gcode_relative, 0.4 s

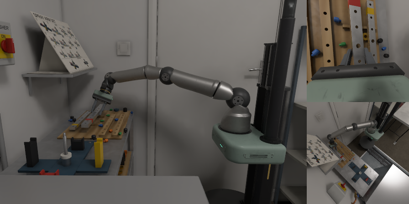R 795 -145 59, 31 47 -82, 93 1 36, 37. Base. Camera 478 1070 403, -1 -97 -23, -100 1 1

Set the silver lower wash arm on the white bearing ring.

G91 G1 X-0.6 Y0.4 Z14.7 A0.0 B0.0 C0.0 S27.4
